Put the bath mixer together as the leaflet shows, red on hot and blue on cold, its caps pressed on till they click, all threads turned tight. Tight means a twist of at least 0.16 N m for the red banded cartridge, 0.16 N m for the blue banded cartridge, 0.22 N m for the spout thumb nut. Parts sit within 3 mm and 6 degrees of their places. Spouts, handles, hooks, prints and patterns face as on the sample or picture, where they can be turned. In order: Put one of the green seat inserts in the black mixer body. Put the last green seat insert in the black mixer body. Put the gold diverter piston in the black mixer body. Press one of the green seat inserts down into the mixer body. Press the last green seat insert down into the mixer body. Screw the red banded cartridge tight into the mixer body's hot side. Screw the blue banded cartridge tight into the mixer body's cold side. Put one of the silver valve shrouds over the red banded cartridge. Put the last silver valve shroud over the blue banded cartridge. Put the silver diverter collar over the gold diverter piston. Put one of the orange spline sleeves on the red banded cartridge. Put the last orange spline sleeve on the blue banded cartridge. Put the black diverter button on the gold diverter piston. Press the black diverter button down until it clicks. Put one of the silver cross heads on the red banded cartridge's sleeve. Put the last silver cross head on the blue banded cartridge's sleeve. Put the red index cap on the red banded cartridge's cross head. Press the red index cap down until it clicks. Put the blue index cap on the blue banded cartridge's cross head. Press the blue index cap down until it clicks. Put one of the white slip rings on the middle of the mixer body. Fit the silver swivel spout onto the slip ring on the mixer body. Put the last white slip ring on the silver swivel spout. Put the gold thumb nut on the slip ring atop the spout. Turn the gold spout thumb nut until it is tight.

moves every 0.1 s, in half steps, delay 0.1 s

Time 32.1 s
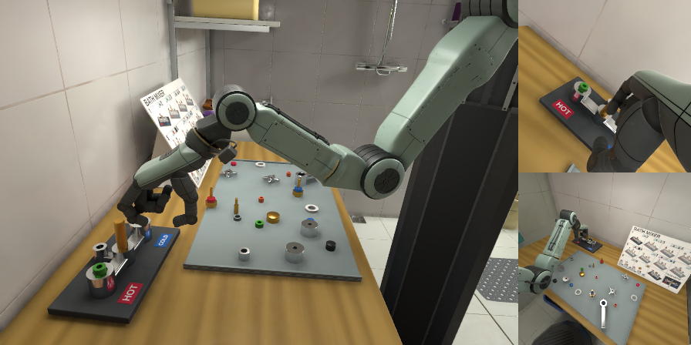C525 R461589380495600493401494488026t522525629i522587631m508552590r486548580e566570410

R581512567504520498500
R581514567504520498500
R581512569506520495500
R581512569506522495500
R581512569504522498500
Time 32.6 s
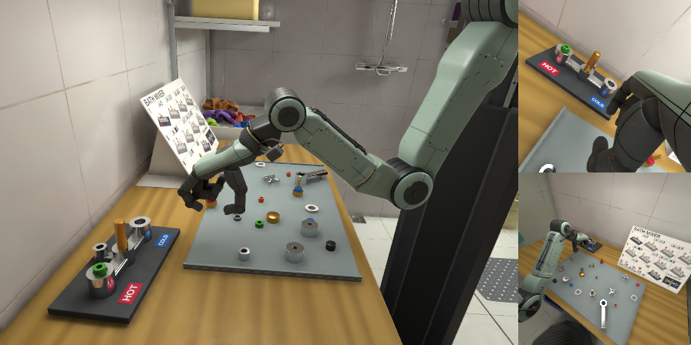C525 R481592397495600496400495505026t522525629i522587631m508552590r486548580e587579417

R581514569504520498500
R574516565504520498500
R568518558504520498500
R550526544504516498500
R530532525504510498500
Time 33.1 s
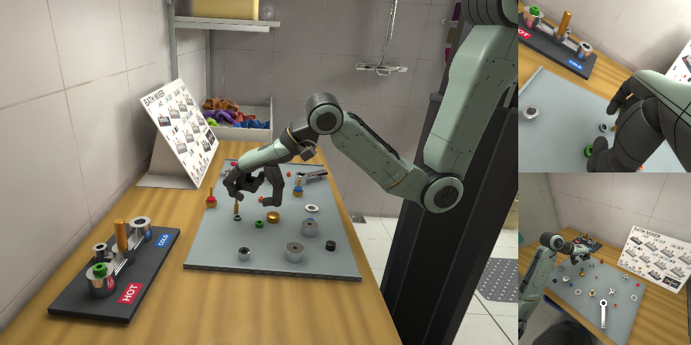C525 R502595415495600500403495525026t522525629i522587631m508552590r486548580e608583422

R513526513
hold
hold
R500500500
Rt500501500i500499500
R500512500t500504500i500496500
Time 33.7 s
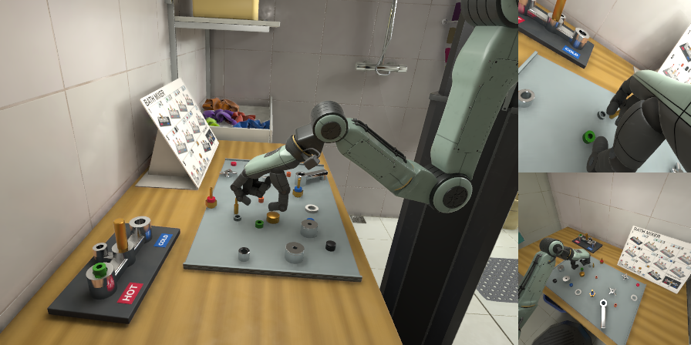C525 R506600418496600501404496529026t522525629i522587631m508552590r486548580e614583423

R500530500500502500500t500505500i500495500
R500544500t500505500i501495500
R500548500i501495500
R500538500i501495500
R500522500t500502500i500495500
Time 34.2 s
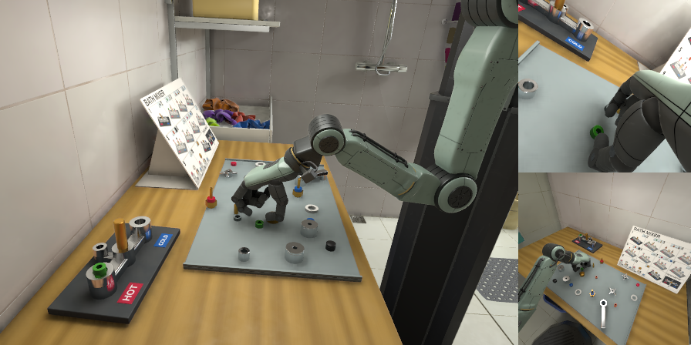C525 R506609418497600501405496530017t522531629i523581631m508552590r486548580e618583423

R500510500t500502500i500495500
Rt500503500i500495500
Rt500504500i501495500
Rt500504500i501495500
Rt500504500i501495500
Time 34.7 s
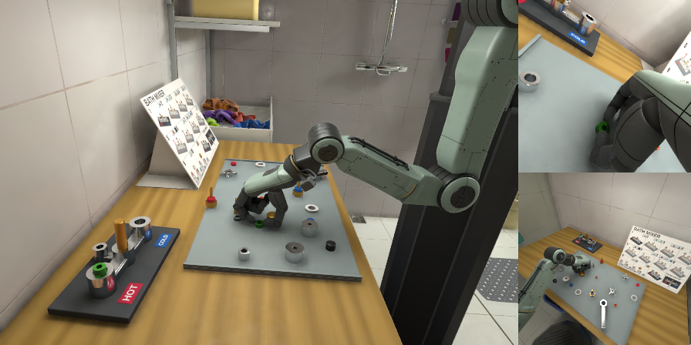C525 R506612418496600502405496530009t522534629i524573631m508552590r486548580e619583423

Rt500503500i500495500
Rt500500499i500498499
Rt500502497i500497497m500500498r500500498
Rt501504497i501495497m500500496r500500497
R498492500t501505498r500500497
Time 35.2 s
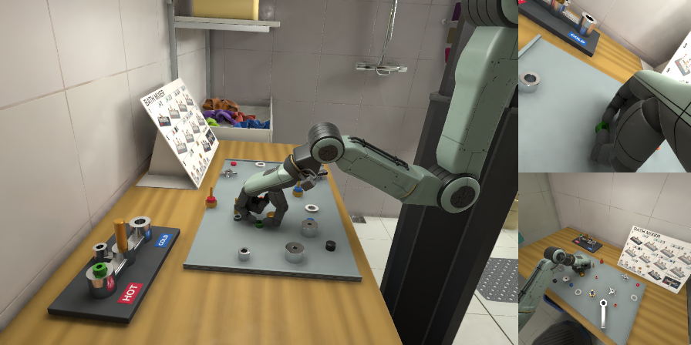C525 R506612418496600501405496530006t522536629i524570630m508552589r486548579e619583423

R496478498t501505498i501494498m500500496r500501497
R479466492500494500500t500506498m500500496r500501497
R455464486500488500500i501493497r500501497
R432470480500486500500t500507497m500500497r500501497
R415474474500484500500
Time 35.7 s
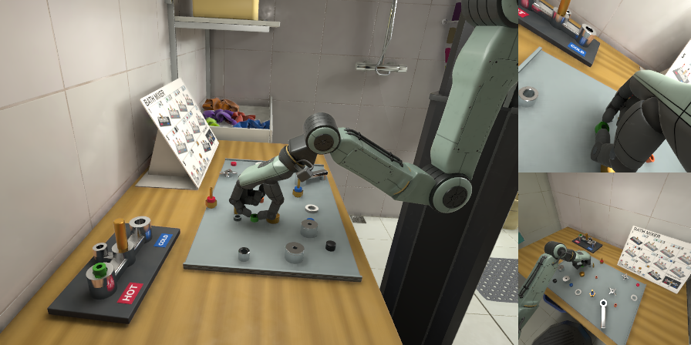C525 R501605417496600501403496525005t522537629i524570631m508553583r486549574e612583422

R409478472500484500500t501509496i502492496m500501497r500501498
R409480472500484500500t501510496i502491496r500501498
R409480472498484502500
R407478473498484502500t501511495i501490495m500500498r500500498
R407480473500484502500
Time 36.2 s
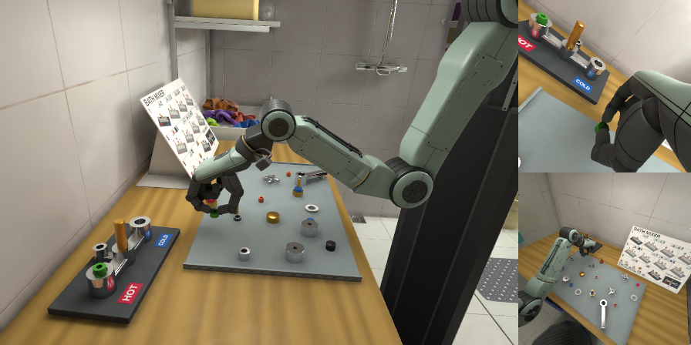C525 R476600409496600501401496510006t522537629i525569631m508554579r486551571e587579419

R407480471500486502500t501512495i502489494m500500498r500501498
R407482471500486502500
R409482470500484502500
R417488474498484502500
R432498478498484502500m500501499r500500499
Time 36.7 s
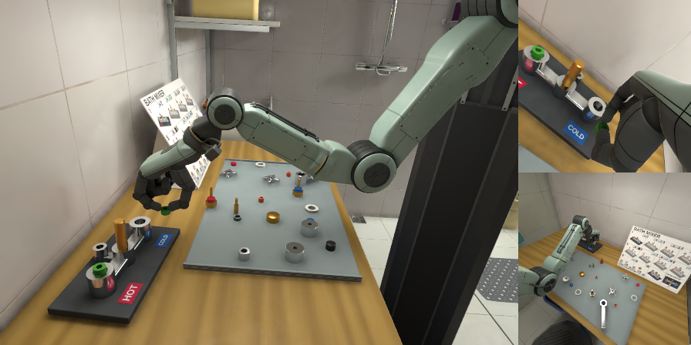C525 R451594401497600501400497496005t522537629i525569631m508554577r486552568e563568417

R455510486500488502500
R479518494500492502500
R496518498
hold
hold
